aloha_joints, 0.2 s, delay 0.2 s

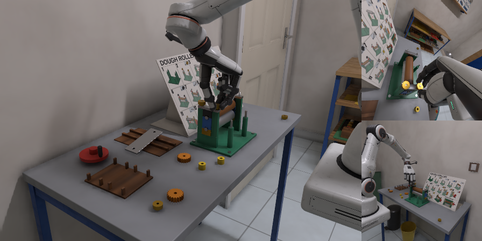R joints -19 16 102 -60 109 106, 513 38 166, 1 0 -100, -45 -90 -1, 12, tips 12 51 175, 34 84 177, 8 83 177, -14 58 83, -30 58 75. Torso joints 483. Base. Camera 52 881 496, 54 -76 -38, -81 -58 1
[-0.325, 0.276, 1.774, -1.055, 1.910, 1.854, 0.08, 0.012, 0.051, 0.175, 0.034, 0.084, 0.177, 0.008, 0.083, 0.177, -0.014, 0.058, 0.083, -0.030, 0.058, 0.075, 0.483, 0.000, 0.000, 0.000]

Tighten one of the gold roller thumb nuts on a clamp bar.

[-0.302, 0.312, 1.724, -1.044, 1.979, 1.882, 0.00, 0.029, 0.078, 0.165, 0.032, 0.074, 0.174, 0.008, 0.071, 0.172, -0.015, 0.060, 0.080, -0.030, 0.059, 0.073, 0.483, 0.000, 0.000, 0.000]
